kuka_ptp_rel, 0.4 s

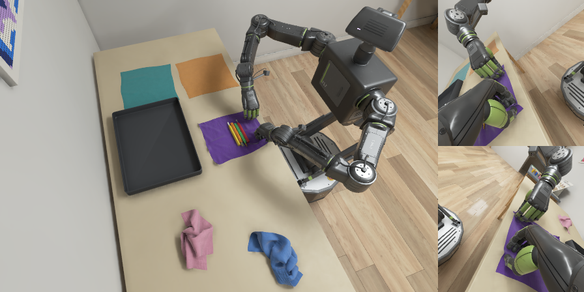R joints 92 47 -97 105 112 -52 -37, 432 -90 793, -1 2 -100, 6 100 2, 12, tips 16 38 122, 21 65 124, 4 65 124, -13 65 122, -27 67 110. L joints 89 45 -94 107 108 -52 -33, 425 70 793, 1 -3 -100, -5 100 -3, 5, tips 16 -41 121, 21 -60 124, 4 -63 124, -12 -61 122, -28 -63 109. Torso joints 254. Base. Camera 861 638 1835, -17 -49 -85, -95 32 0

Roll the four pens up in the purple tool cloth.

R: PTP_REL {A1 -0.02, A2 -0.35, A3 0.10, A4 -0.15, A5 -0.07, A6 0.19, A7 0.32}
R: GRIP(0.0)
R: SET_thumb({thumb_x -0.1, thumb_y 2.2, thumb_z 0.0})
R: SET_index({index_x 0.1, index_y -3.3, index_z -0.2})
R: SET_middle({middle_x 0.0, middle_y -2.8, middle_z -0.1})
R: SET_ring({ring_x 0.0, ring_y -2.8, ring_z 0.0})
R: SET_little({little_x 0.0, little_y -2.8, little_z 0.0})
L: PTP_REL {A1 0.17, A2 -0.41, A3 -0.21, A4 -0.03, A5 -0.13, A6 0.23, A7 0.40}
L: GRIP(0.0)
L: SET_thumb({thumb_x -0.3, thumb_y -5.0, thumb_z -1.8})
L: SET_index({index_x -0.9, index_y 3.9, index_z -0.2})
L: SET_middle({middle_x 0.0, middle_y 3.6, middle_z -1.0})
L: SET_ring({ring_x 0.0, ring_y 3.9, ring_z 0.0})
L: SET_little({little_x -0.1, little_y 3.5, little_z 0.0})
